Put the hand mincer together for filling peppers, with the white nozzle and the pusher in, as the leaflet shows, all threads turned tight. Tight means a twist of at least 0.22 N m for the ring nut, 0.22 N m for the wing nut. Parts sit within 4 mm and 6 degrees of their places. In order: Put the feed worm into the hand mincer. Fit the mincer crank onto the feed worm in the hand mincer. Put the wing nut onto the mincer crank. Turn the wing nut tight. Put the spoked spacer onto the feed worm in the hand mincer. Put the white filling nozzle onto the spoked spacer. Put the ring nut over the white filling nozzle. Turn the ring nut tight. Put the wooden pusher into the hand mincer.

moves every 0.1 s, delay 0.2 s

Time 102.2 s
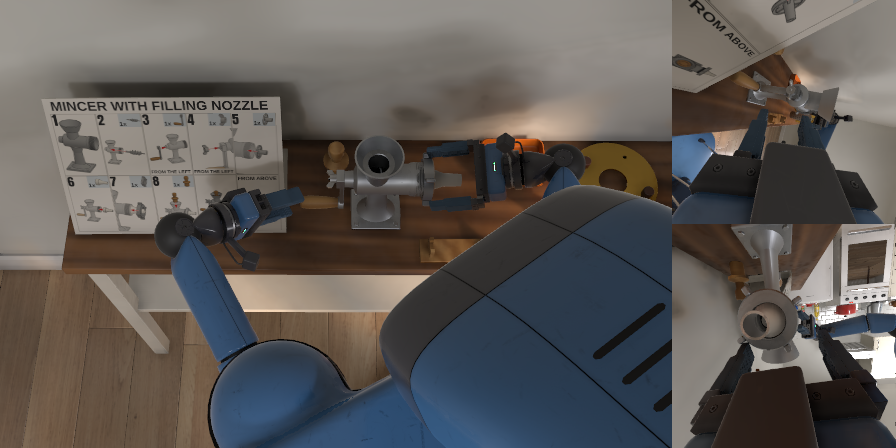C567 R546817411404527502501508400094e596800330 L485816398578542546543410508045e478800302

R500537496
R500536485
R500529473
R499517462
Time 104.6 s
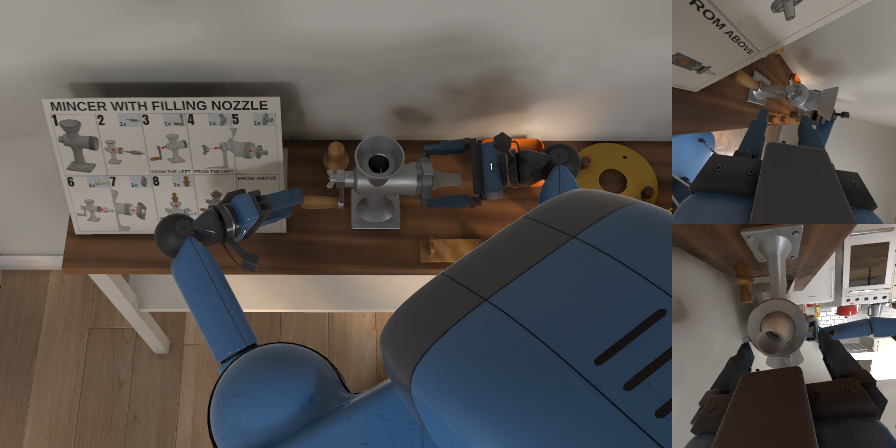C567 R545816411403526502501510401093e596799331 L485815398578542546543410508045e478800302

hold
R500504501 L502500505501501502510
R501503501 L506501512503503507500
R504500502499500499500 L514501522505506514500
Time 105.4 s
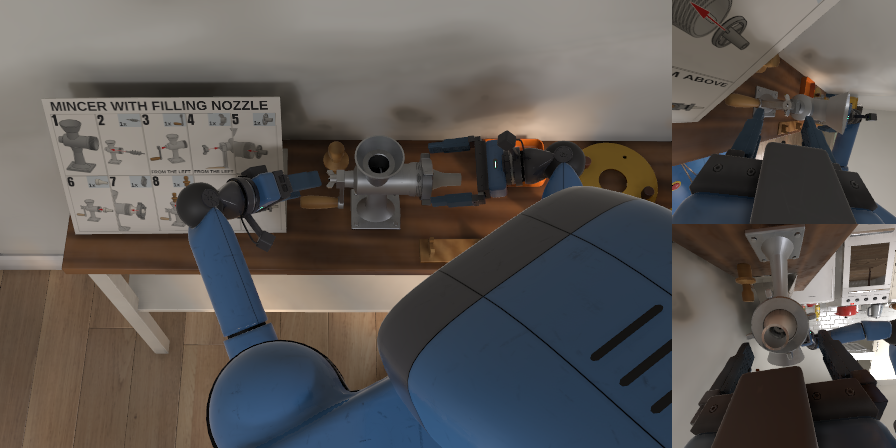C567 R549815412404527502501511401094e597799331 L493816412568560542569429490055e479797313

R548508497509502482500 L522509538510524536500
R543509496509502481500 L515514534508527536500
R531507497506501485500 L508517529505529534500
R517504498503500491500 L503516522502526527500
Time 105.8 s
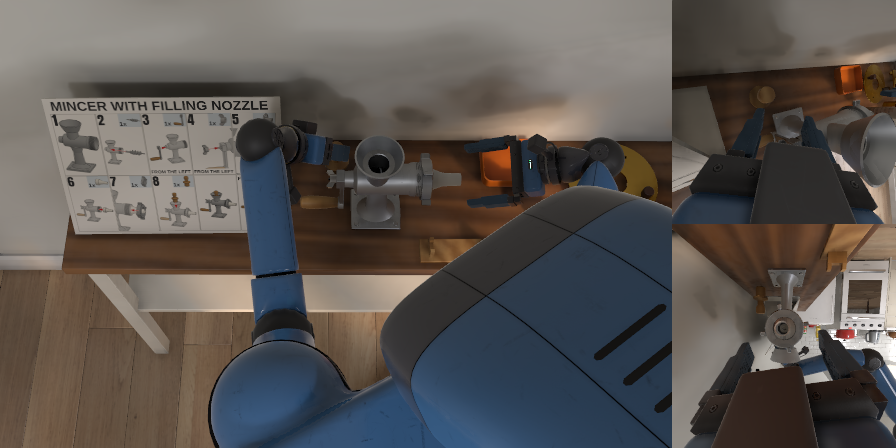C567 R568817411413548509502523403094e600800329 L503820429543584533585475454055e485788332

R507502499 L500512514500519518500
R501501500500500499500 L498507507499511510500
L498502502500504504500
R499499499
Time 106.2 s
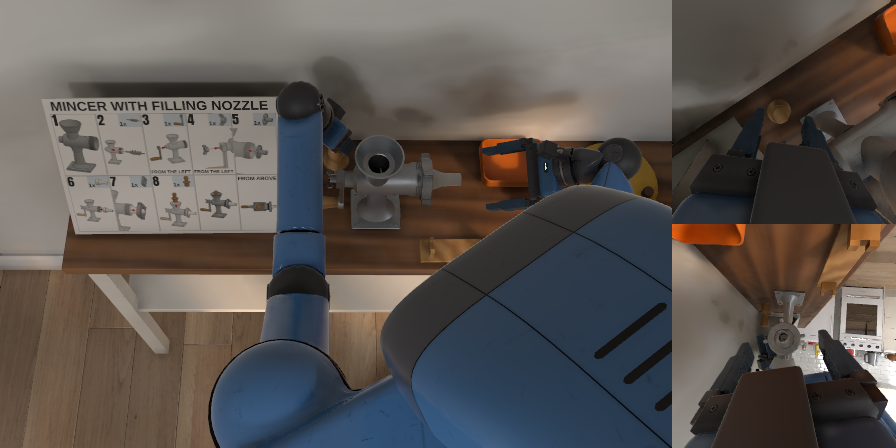C567 R573818411417554511504525403094e601800329 L504826436525594524571499430055e489780343

L500500499500500500500
hold
hold
L501503501
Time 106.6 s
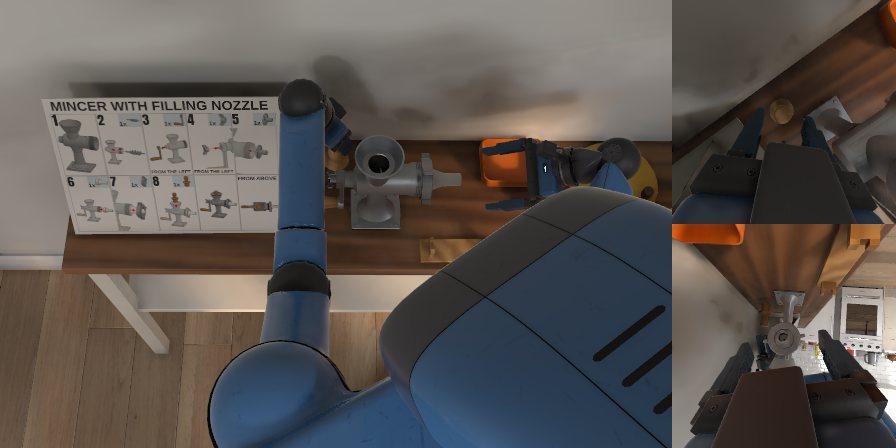C567 R573818411417554511504525403094e601800329 L504826436524594524571500429055e489780343

L501507501
L502514502
L503519503
L504520503
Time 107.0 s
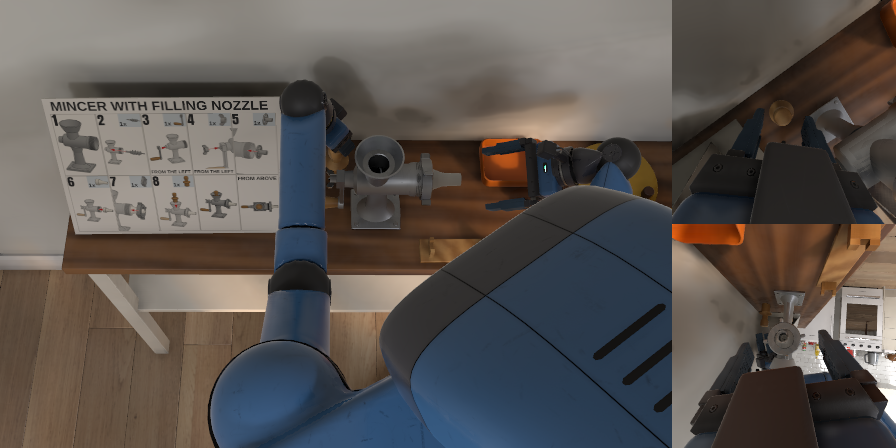C567 R573818411417554511504525403094e601800329 L504829437524594524571500429055e490780343

L503520503
L502517502
L502513502
L502509501
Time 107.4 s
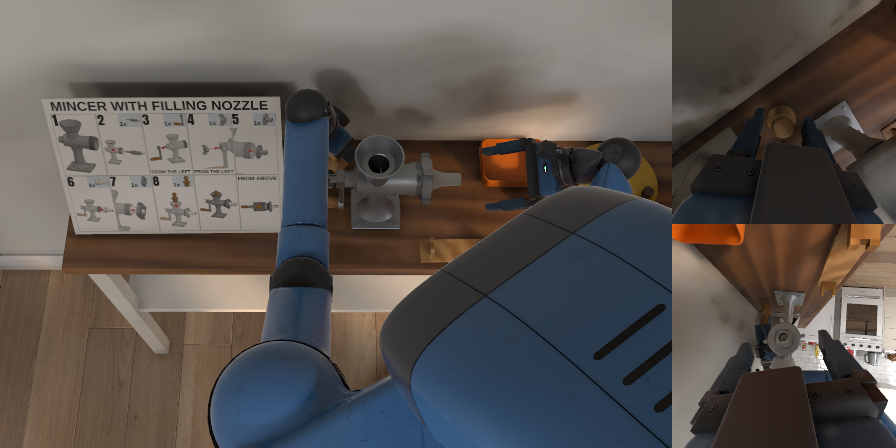C567 R573818411417554511504525403094e601800329 L506838438524594524571500429055e490779345

L501505501
hold
hold
hold
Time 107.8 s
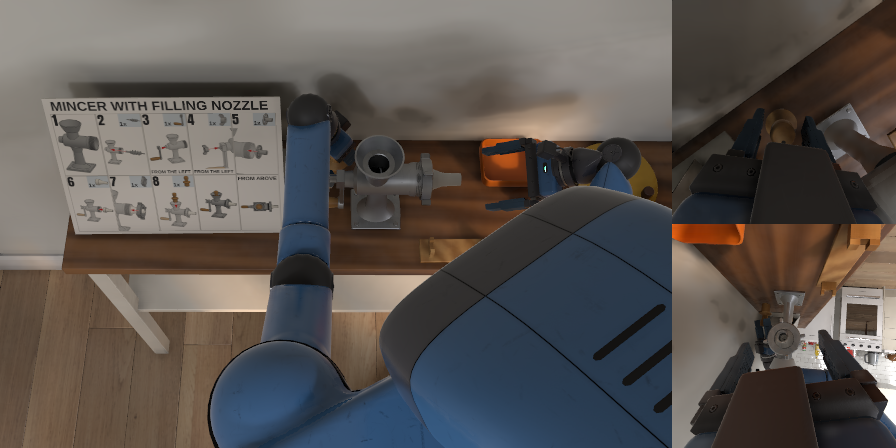C567 R573818411417554511504525403094e601800329 L506841439524594524571500429055e490778345

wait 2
L500500500500500500460
L500500500500500500460
L500500500500500500460
hold
L500499499500500500460
L500499499500500500466
L500500500
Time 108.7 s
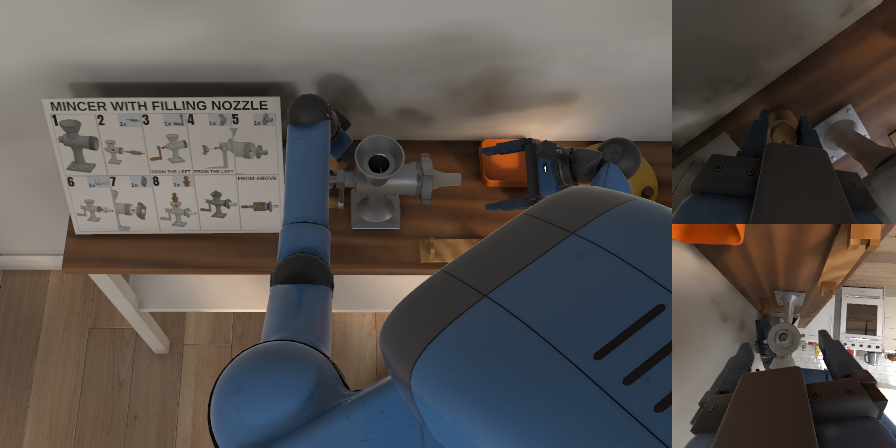C567 R573818411417554511504525403094e601800329 L506841439524594524571500429033e490778345

hold
L500498500
L500496500
L500491500
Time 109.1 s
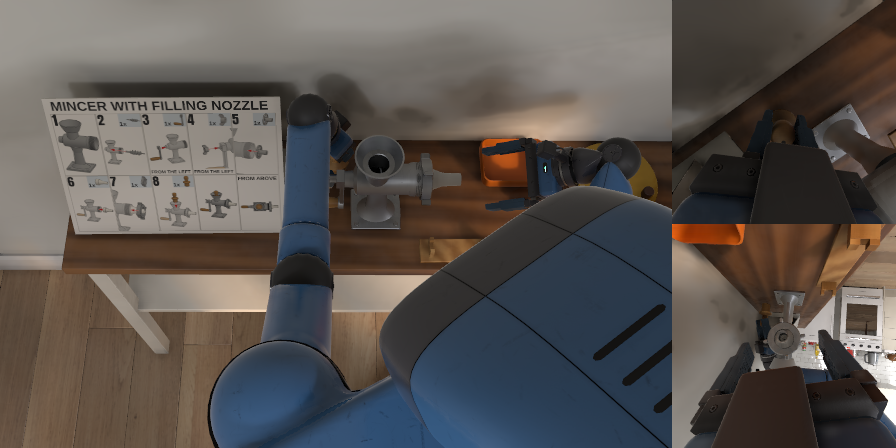C567 R573818411417554511504525403094e601800329 L506841439524594524571500429032e490778345

L500484500
L500474500
L500464500
L500457500
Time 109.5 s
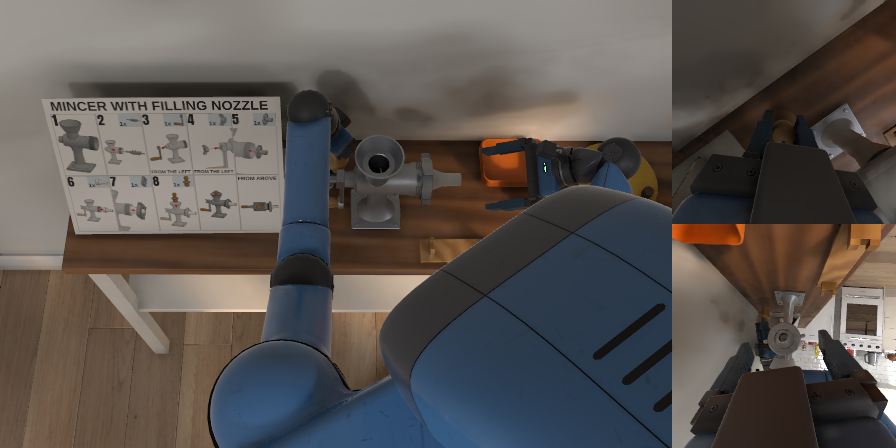C567 R573818411417554511504525403094e601800329 L506836439524594524571500429032e490778345

L500455500
L500461500
L500473500
L500485500
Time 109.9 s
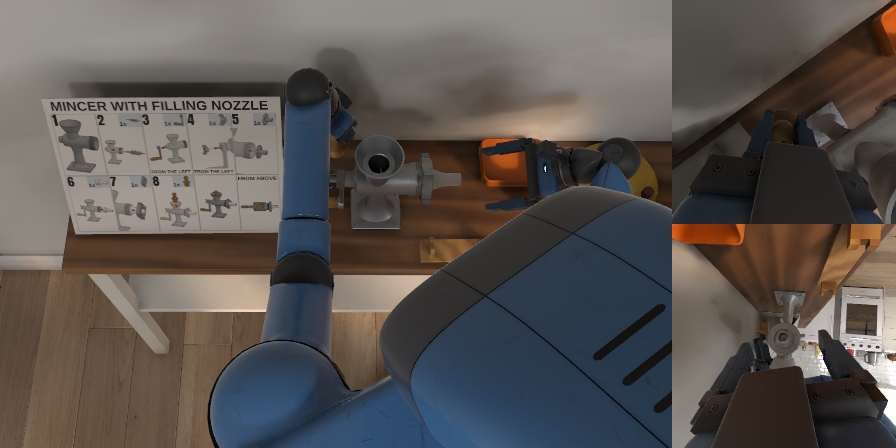C567 R573818411417554511504525403094e601800329 L506817439524594524571500429032e491777347

L500494500
hold
hold
R500498500 L500497499
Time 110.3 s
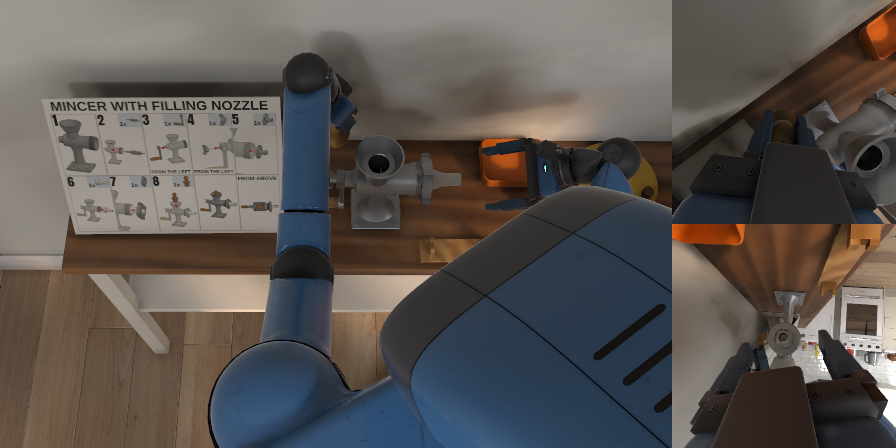C567 R573818411417554511504525403094e601800329 L506812439524594524571500429032e490776348

R500492500e500493500 L500492499e500493499
R500484499e500484500 L500485500e500484499
R500478499e500479500 L500478500e500479500
R500474499e500479501 L500473499e500479501
